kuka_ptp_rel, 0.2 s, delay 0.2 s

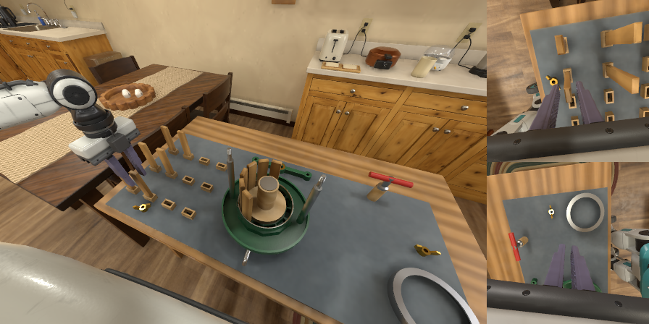R joints 148 62 -124 107 -61 101 -29, 380 -330 313, 0 0 -100, -93 36 0, 12. L joints 109 87 -107 115 92 -91 -68, 358 426 128, 0 0 -100, 99 -11 0, 32. Torso joints 370. Base. Head 17 46. Camera 147 24 520, 67 21 -72, 29 -96 0

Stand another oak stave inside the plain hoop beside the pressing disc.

L: GRIP(0.0)
